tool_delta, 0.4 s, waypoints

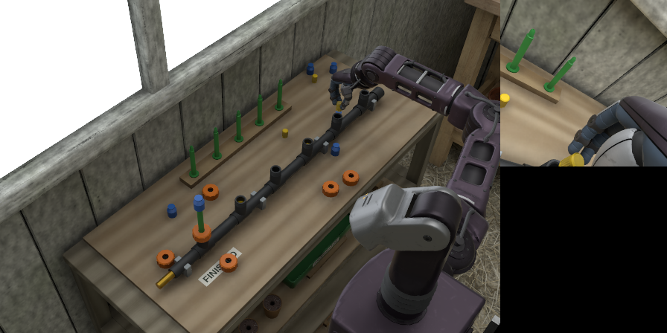R 224 947 1073, 0 100 0, -48 0 88, 10, tips 13 27 104, 20 49 105, 6 49 106, -8 35 51, -18 34 46. Base. Camera 1960, 0 74 67, 100 -1 0

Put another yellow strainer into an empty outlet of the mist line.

R500502517499501500490t500504499i499497499m500499500r500500500l500500500 B500500500
